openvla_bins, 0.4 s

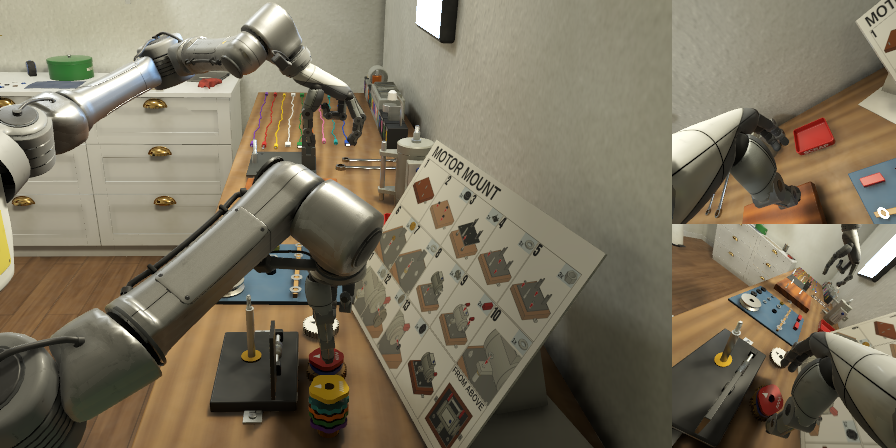R -16 144 837, -2 91 42, -1 -42 91, 77, tips 11 4 134, 25 98 136, 7 97 136, -11 44 71. L -8 -167 1208, 1 92 40, -98 9 -18, 63, tips 12 -11 134, 26 -90 135, 7 -91 135, -11 -43 71. Base. Camera 536, 2 -92 -40

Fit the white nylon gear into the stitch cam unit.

123 100 179 128 160 143 190 128 128 128 128 128 128 128 128 128 128 128 128 128 128 128 128 128 128 156 128 128 128 128 128 128 128 128 128 128 128 128 128 128 128
